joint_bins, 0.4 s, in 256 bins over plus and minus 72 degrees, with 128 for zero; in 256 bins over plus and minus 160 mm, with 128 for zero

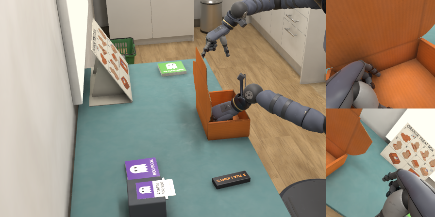R joints 46 66 -50 118 50 -66 42, 524 -288 169, 3 1 -100, 99 12 3, 72, tips 15 -13 123, 15 106 124, 6 44 74, -10 40 67, -21 39 59. L joints 29 21 -47 93 21 -56 59, 567 23 17, 1 -43 -90, -100 -3 0, 54, tips 17 1 124, 15 -92 125, 6 -43 75, -10 -40 66, -21 -39 60. Torso joints 745. Base. Camera 875 1506 952, -5 -87 -50, -100 8 -4

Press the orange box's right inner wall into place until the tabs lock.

129 128 129 125 131 127 125 191 128 128 128 128 128 128 128 128 128 128 128 128 128 128 128 141 130 123 137 137 108 118 184 129 142 127 128 117 126 128 128 128 128 128 128 128 128 128 129 128 128 128
